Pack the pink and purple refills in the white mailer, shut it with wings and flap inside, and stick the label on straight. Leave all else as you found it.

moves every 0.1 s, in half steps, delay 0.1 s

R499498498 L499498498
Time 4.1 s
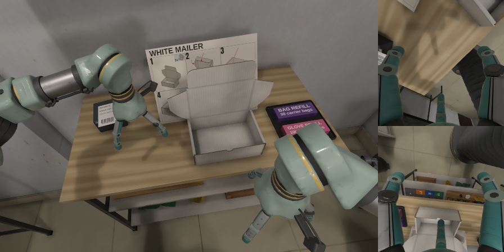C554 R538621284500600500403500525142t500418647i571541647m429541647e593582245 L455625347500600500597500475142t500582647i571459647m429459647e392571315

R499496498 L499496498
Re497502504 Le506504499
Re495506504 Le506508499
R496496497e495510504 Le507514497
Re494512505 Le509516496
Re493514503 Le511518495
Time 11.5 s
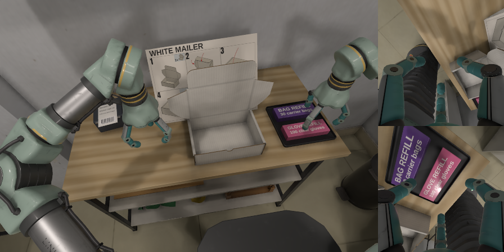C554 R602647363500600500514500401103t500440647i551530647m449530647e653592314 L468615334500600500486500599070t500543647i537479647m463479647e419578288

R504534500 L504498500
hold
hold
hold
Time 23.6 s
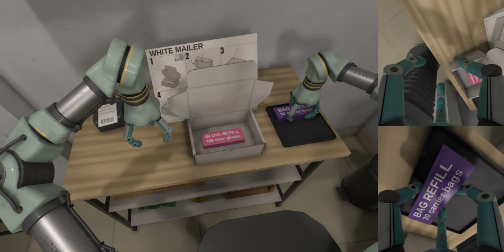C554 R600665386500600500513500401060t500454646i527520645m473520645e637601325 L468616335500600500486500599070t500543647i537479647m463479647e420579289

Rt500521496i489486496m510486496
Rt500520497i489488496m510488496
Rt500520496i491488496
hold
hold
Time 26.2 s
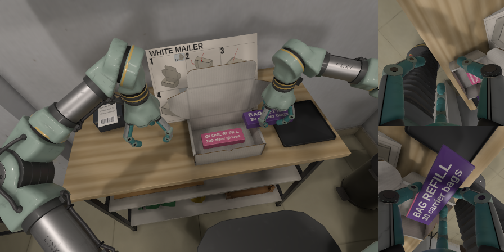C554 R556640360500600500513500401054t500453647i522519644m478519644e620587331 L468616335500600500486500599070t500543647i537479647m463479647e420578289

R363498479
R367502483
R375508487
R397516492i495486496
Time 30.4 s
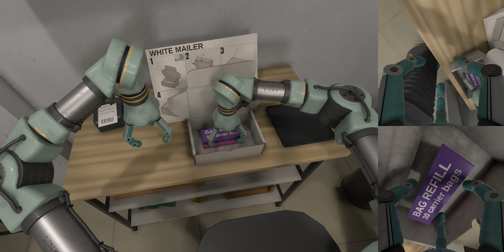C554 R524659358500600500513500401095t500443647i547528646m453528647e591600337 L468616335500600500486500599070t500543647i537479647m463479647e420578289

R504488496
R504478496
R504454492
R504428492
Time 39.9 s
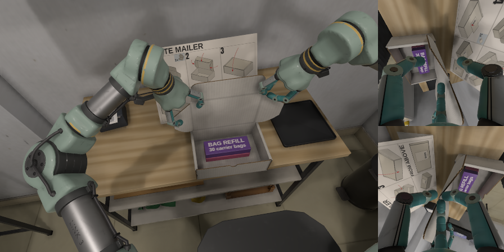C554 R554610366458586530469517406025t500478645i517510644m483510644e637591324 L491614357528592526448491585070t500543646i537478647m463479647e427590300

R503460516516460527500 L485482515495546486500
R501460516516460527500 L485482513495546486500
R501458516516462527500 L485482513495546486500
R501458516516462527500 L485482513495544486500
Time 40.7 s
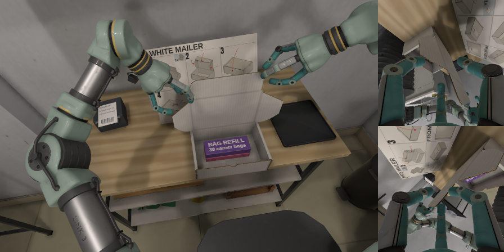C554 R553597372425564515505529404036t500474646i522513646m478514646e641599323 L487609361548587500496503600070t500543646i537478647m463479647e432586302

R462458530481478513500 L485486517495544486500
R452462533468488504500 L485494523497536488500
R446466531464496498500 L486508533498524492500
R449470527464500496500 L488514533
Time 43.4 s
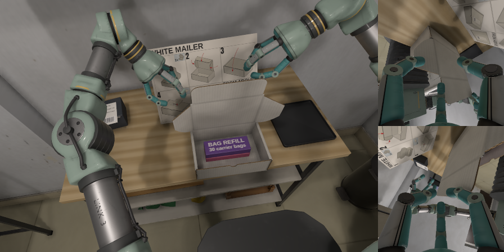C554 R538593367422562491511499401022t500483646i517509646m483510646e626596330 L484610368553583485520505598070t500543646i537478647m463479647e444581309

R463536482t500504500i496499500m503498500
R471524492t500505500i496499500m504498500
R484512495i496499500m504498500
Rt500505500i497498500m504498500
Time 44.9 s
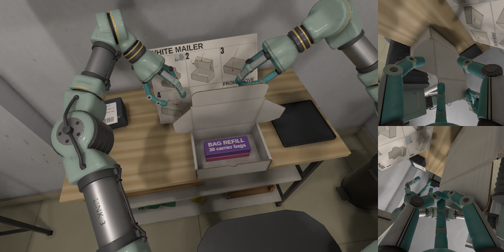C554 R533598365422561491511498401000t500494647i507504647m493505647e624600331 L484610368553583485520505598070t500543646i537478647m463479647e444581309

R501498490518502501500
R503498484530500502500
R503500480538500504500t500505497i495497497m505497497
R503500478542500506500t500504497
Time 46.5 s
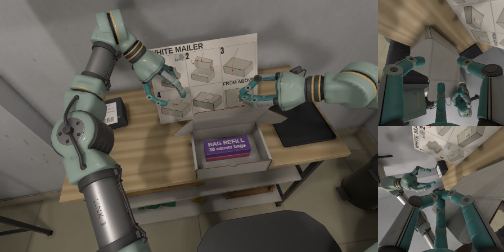C554 R535603353417538540506579439000t500494647i507504647m493504647e644615321 L484610368553583485520505598070t500543646i537478647m463479647e444581309

R501530480548500505500m505499497
R501532484548500505500
R501534486548500505500
R499536490548500505500i496498498m504499498
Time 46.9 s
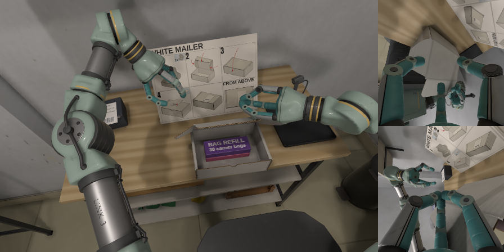C554 R535607351416524548504592461000t500494647i507504647m493504647e647624316 L484610368553583485520505598070t500543646i537478647m463479647e444581309

R500538492548500505500t500503498 L502498496
R500536496548500505500 L515500485500502500500
R500536500546500505500e496594458 L530502468500504500500
R498534504540500506500e490590460 L547504451
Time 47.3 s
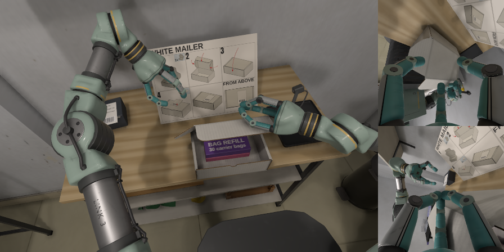C554 R535612350415509552502599486000t500493647i507504647m492503647e648636311 L486610366553584485520505598070t500543646i537478647m463479647e443581309

R498530506532500504500e486582465 L553506445502504500500
R498526508520502503500 L557510447
Ri496500498 L554518455500504500500
L546524469
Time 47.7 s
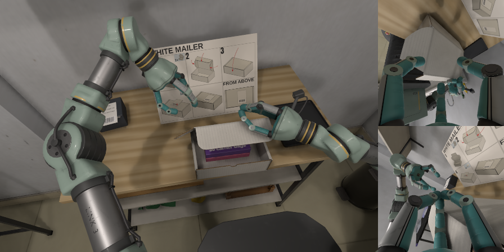C554 R535614350415501553501600500000t500492647i507503646m492502647e647644307 L494612358552584484522504597070t500543646i537478647m463479647e437587307

Rt500506498 L535530484
L522524493
hold
Rt500505497
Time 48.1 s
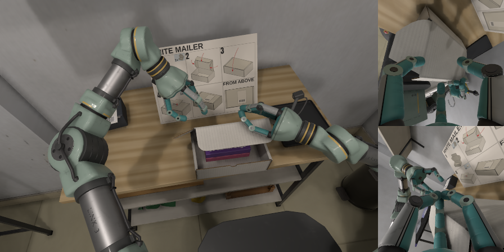C554 R535614350415500553501600501000t500493647i507504646m491502647e647644307 L499616356552584483523505597070t500543646i537478647m463479647e437590307

Rm505502498
hold
hold
hold
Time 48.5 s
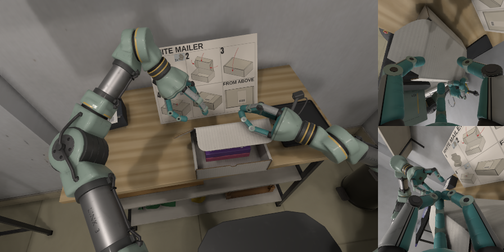C554 R535614350415500553501600501000t500493647i507504646m491502646e647645307 L499616356552584483523505597070t500543646i537478647m463479647e437591307

Rt500504498
L498498502
L496498502
hold
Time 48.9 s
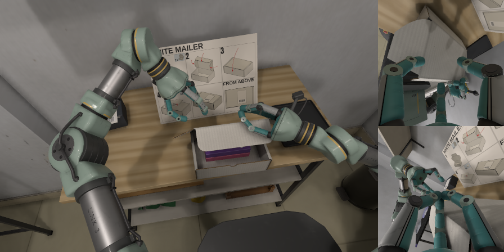C554 R535614350415500553500600501000t500493647i507504646m491502646e647645307 L499616356552584483523505597070t500543646i537478647m463479647e437590307

hold
hold
R498498498500500500500 L500498500
Rm505502498
hold
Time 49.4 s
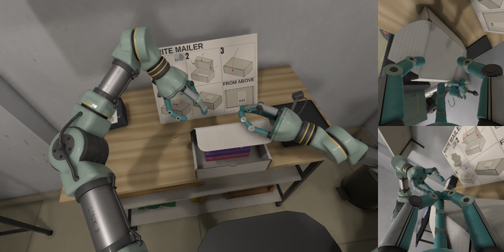C554 R535614350415500552500600500000t500493647i507505646m492503646e647645307 L499616357552584483523505597070t500543646i537478647m463479647e438590307

hold
L500498496
R500498496500500500500
hold
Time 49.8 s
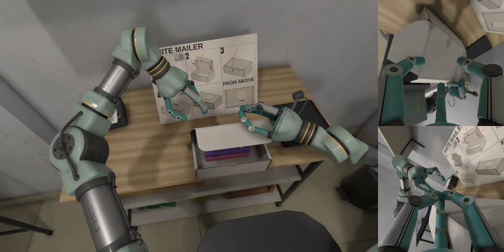C554 R535614350415500552500600500000t500493647i507505646m492503646e647645307 L499616357552584483523505597070t500543646i537478647m463479647e437590307

hold
Rt500502498
hold
Rt500499499i499499499m501502499 L490488497
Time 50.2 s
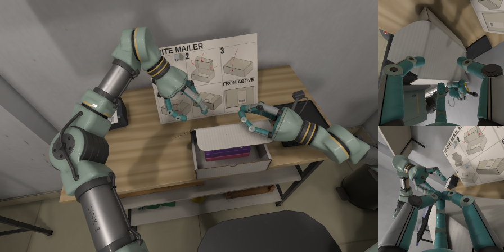C554 R535613349415500552500600500000t500493646i507505646m492504646e647644307 L499616357552584483523505597070t500543646i537478647m463479647e437590307

Rt500485502i511506502m489510502 L472468494
R498496506500502500500t500468501i525515501m474518502 L447448491502496500500
R499482514498504498500t500468500i530517500m470520501e483502513 L425430486502490504500
R497464520494508494500t500477499m474517499 L415434481506480508500
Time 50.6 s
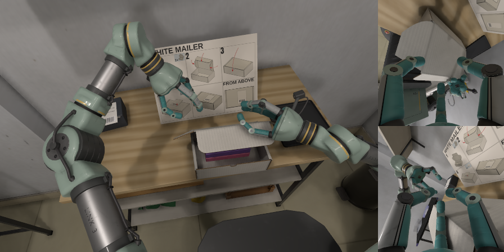C554 R535613350415500553500600500048t500465647i526516648m473515648e647644308 L493610356552584485522504598070t500543646i537478647m463479647e435586305

R499446518487510491500i512506499m482512497 L421448478509470512500
R501436510481512487500i504502500m489507498 L435470478511462513500
R502434500473514483500t500499500m494504498 L445482477511458515500
R504440492465518478500t500501500m498501499e474372566 L449486479511456517500
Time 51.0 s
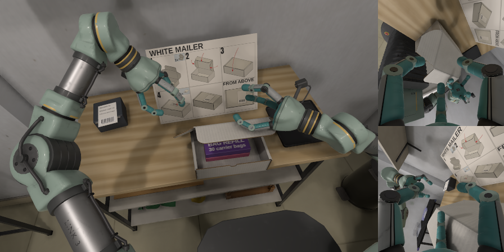C554 R535604353419510557506599491077t500455647i538522647m456526645e643635316 L480604354548588499503500600070t500543646i537478647m463479647e426582297

R505446488461520476500m501499500e471352558 L451486479511456517500
R505450484458522472500m504497501e467346552 L455490478513458517500
R505454482456524472500m506496502 L463496482513458515500
R501464478454524470500t500501500m506496501 L475504483511460515500
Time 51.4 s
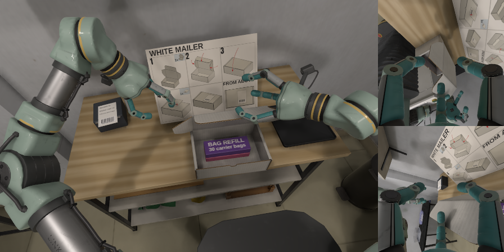C554 R536597351429535561517593467075t500456647i538522647m458524646e638611325 L472603351537592515479492597070t500543646i537478647m463479647e418582289

R496476472452526471500 L489512489511462515500
R492486468450526469500 L499518490509464516500
R490492464448526469500 L504522492511464513500
R490496464448528467500 L504520492509466514500
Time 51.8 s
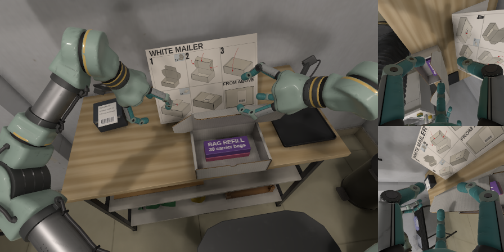C554 R535595347445562556525576440071t500457647i538522647m462522646e628590329 L471605350525593527459484590070t500543646i537478647m463479647e416583286

R488496463448528467500 L504516492509472512500
R488498463448528467500 L504512494506478508500
R488498465448526467500
R488498465448526469500
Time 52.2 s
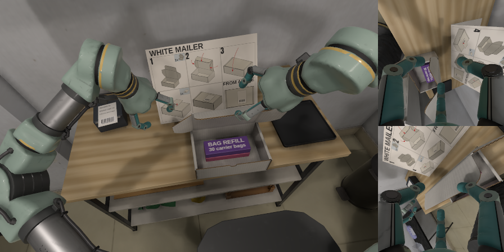C554 R534596341467585541525550417071t500457647i538522647m462522646e615575329 L470608349516593534448478583070t500543646i537478647m463479647e415584286

R488498467448526469500
R490500466450526469500
R490500466450526469500
R490500470454524472500 L502496496
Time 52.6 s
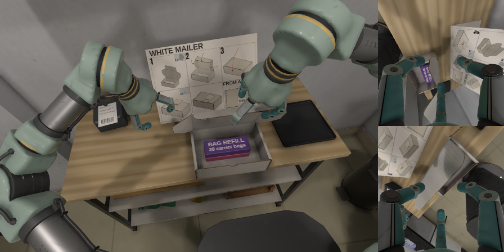C554 R532596335487598518519520404071t500457647i538522647m462522646e604567328 L470608350516593534448478582070t500543646i537478647m463479647e415584286

R493500474463520476500
R495500482473514483500
hold
hold
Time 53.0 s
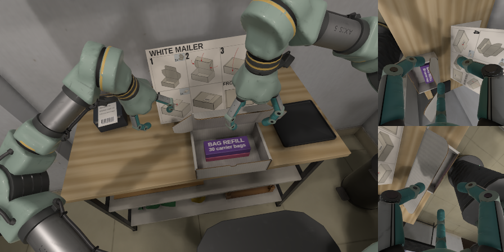C554 R531597331500600500510500401071t500457647i538522647m462522646e597564327 L470608349516593534448478582070t500543646i537478647m463479647e415584286

hold
hold
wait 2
R504498500 L504498498500500502500
R506498500 L506498498
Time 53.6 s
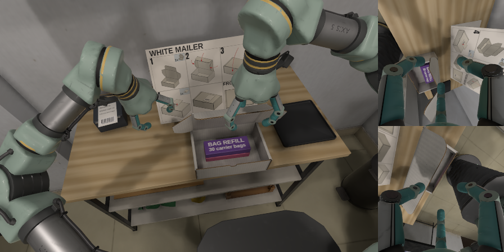C554 R531597331500600500510500401071t500457647i538522647m462522646e597564327 L470608349516593534448478582070t500543646i537478647m463479647e415584286

hold
hold
hold
hold
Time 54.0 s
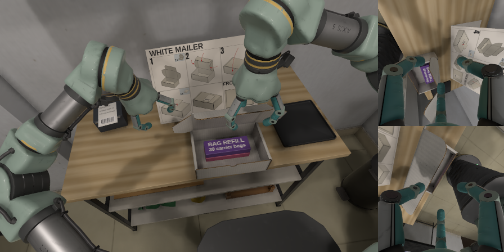C554 R532597331500600500510500401071t500457647i538522647m462522646e597564327 L471608349515593534448478582070t500543646i537478647m463479647e415584286

R530500496504504504500
R562502497508510508500
R602506496513516513500e608538502
R628508497515518515500e634548495
R640512498517520517500
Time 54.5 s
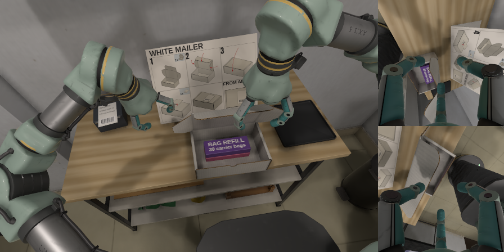C554 R541598331495600505505505400071t500457647i538522647m462522646e611568328 L471608349515593534448478582070t500543646i537478647m463479647e416584286

R640520502519522519500
R623542515521524521500
R606566530523526523500 L502502496
R579590546523528523500 L509524487504502500500
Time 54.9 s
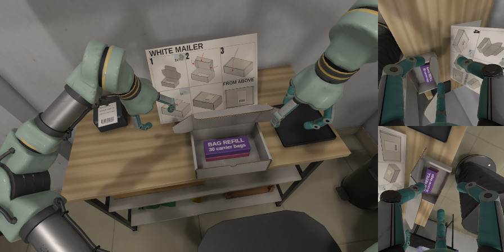C554 R563602333485597517491516402071t500457647i538522647m462522646e635579323 L471608349515593534448478582070t500543646i537478647m463479647e415584286

R559604557523528523500 L517552477508502500500
R541614560521526521500 L526586465514504499500
R531614560521524521500 L530606456516504497500
R509606552517520517500 L538612460516502497500
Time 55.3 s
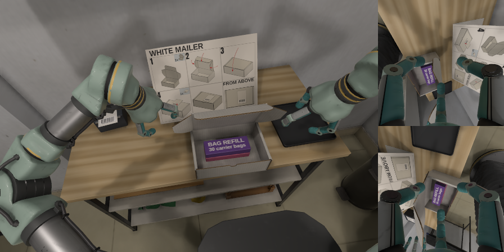C554 R572619343477592532474526407071t500457647i538522647m462522646e649599317 L474617346515591539449474582070t500543646i537478647m463479647e412592284

R488592543513516513500 L542604470512498495500
R468566532511516511500 L547576489512492491500
R457540522511520513500 L546546505511484489500
R455520514511522515500 L547522515513480487500
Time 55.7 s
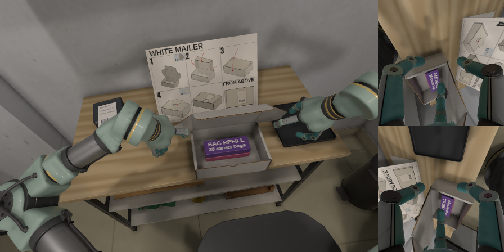C554 R571634350474587541462530412071t500457647i538522647m462522646e649610317 L481633342517587545447470579070t500543646i537478647m463479647e411603284

R456510508511524515500 L543512516513476485500
R468506506507522514500 L535506514509476485500
R476502503503522514500 L525502509505478486500
R484500503501520512500 L516500507503480488500
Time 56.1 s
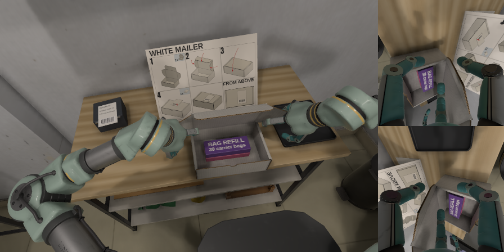C554 R564636353472583549449531420071t500457647i538522647m462522646e645613320 L487636345518583553435470569070t500543646i537478647m463479647e415606289

R486498501499520512500 L514500505501480488500
R488500501499520512500 L514500503501480488500
R486500501499520512500 L512500503499480488500
R488500501499520512500e488502507 L512500503499480488500
